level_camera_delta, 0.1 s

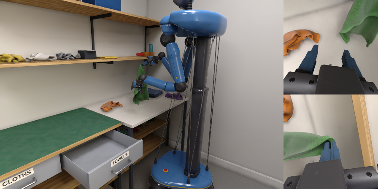R 10 152 1819, -86 43 27, -33 -88 35, 4. L -61 357 1587, -32 56 77, 94 12 31, 60. Base. Camera 1383, 0 25 97, 100 -1 0

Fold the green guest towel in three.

R500482505503499505498 L502500506507497490500 B500500500
